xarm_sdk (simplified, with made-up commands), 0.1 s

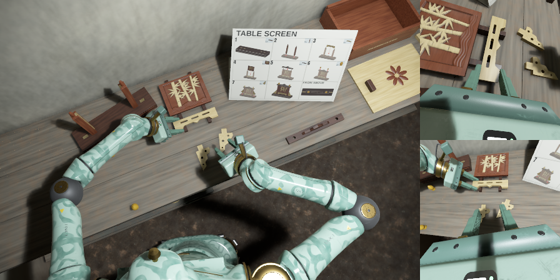R 484 -180 179, 61 36 -71, 50 -86 0, 42. L 622 -22 33, 19 -68 -71, -96 -28 1, 39. Base. Camera 233 -112 1212, 26 -2 -96, -10 -100 0
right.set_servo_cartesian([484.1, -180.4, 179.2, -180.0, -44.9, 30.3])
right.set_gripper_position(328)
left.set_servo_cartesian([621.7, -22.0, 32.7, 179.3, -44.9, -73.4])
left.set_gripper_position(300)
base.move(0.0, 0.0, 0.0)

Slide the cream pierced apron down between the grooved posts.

right.set_servo_cartesian([483.8, -179.4, 180.6, -179.1, -44.1, 30.4])
left.set_servo_cartesian([621.5, -22.1, 36.1, 179.4, -44.8, -73.4])
left.set_gripper_position(224)
